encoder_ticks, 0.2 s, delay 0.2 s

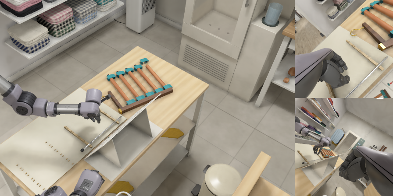R joints 39 27 88 87 -90 -49, 602 -249 1142, 17 47 -87, 30 81 50, 0, tips 15 41 124, 21 51 125, 5 49 125, -12 41 60, -27 39 55. L joints 33 -8 61 -21 -104 132, 564 253 881, 25 -23 -94, 59 -73 34, 17, tips 15 -31 124, 22 -63 125, 5 -63 125, -11 -40 65, -27 -38 59. Torso joints 533. Base. Camera 729 -851 2231, 6 68 -73, 100 -3 5
2495,2356,3045,3037,1023,1491,0,15,41,124,21,51,125,5,49,125,-12,41,60,-27,39,55,2428,1959,2743,1810,860,3550,17,15,-31,124,22,-63,125,5,-63,125,-11,-40,65,-27,-38,59,533,0,0,2048

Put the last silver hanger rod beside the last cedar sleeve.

2494,2356,3046,3038,1023,1492,0,15,44,123,21,49,124,5,49,125,-12,41,60,-27,39,55,2466,1932,2664,1856,870,3695,17,15,-30,124,22,-63,125,5,-64,125,-11,-40,67,-27,-37,60,533,0,0,2048
